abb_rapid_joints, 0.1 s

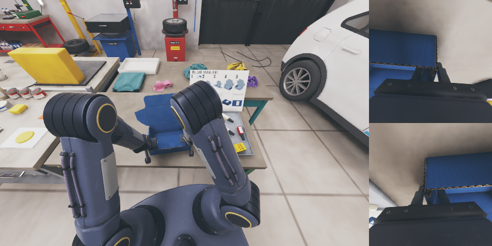R joints -49 51 -43 127 -4 -10 28, 452 -133 914, 49 -5 -87, 7 100 -1, 33. L joints -38 47 -27 123 29 -11 -18, 468 100 914, 50 -5 -86, 8 100 -1, 33. Torso joints 580. Base. Camera 47 -17 1588, 61 -14 -78, -23 -97 0
T_ROB_R: MoveAbsJ [-49.3,51.2,-42.7,126.9,-3.8,-10.1,27.7], vmax, fine, tool0;
T_ROB_R: g_MoveTo 32.8;
T_ROB_L: MoveAbsJ [-37.9,46.5,-27.3,123.3,29.3,-11.4,-17.5], vmax, fine, tool0;
T_ROB_L: g_MoveTo 32.5;
Set_torso [580.1];
Set_base [0.0,0.0,0.0];

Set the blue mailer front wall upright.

T_ROB_R: MoveAbsJ [-48.4,50.9,-42.4,126.3,-3.9,-9.9,27.8], vmax, fine, tool0;
T_ROB_R: g_MoveTo 13.8;
T_ROB_L: MoveAbsJ [-38.3,47.0,-28.3,122.0,29.5,-10.0,-17.9], vmax, fine, tool0;
T_ROB_L: g_MoveTo 13.5;
